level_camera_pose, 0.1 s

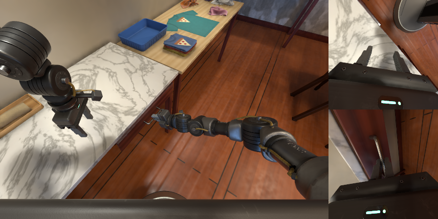R -55 724 464, -72 50 48, 41 87 -28, 10. L -269 451 257, 1 100 0, 0 0 -100, 60. Base. Head 0 54. Camera 1464, 0 81 58, 100 0 0
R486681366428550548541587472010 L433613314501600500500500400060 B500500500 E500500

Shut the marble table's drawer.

R485681367428549549540587472001 E501500
